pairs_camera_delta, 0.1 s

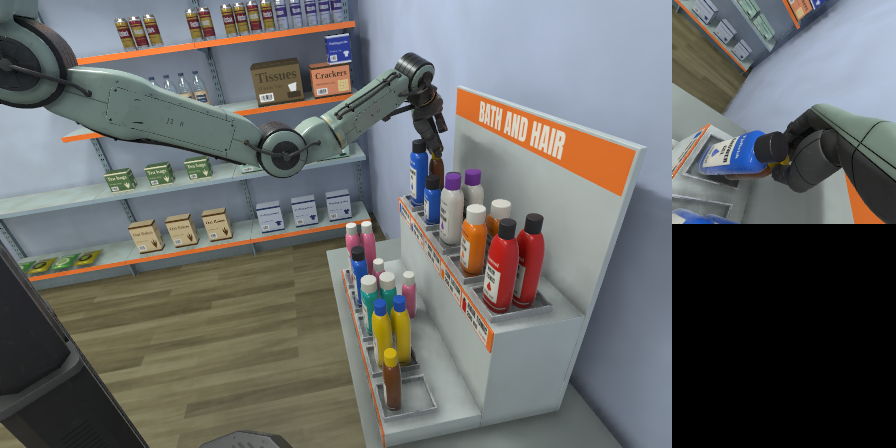R 278 -207 978, 47 78 40, 12 -51 85, 16, tips 19 37 148, 31 73 151, 8 71 150, -13 49 71. Base. Camera 748, -12 -86 -50

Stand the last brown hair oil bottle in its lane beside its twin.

position x=+0 y=-27 z=-20 rotation rx=+0.0 ry=+0.1 rz=-0.1 grip=-15 thumb thumb_x=+5 thumb_y=+31 thumb_z=-12 index index_x=-3 index_y=-17 index_z=-7 middle middle_x=-1 middle_y=-13 middle_z=-7 ring ring_x=+0 ring_y=+1 ring_z=-3 | base forward=+0 left=+0 turn_left=+0.0
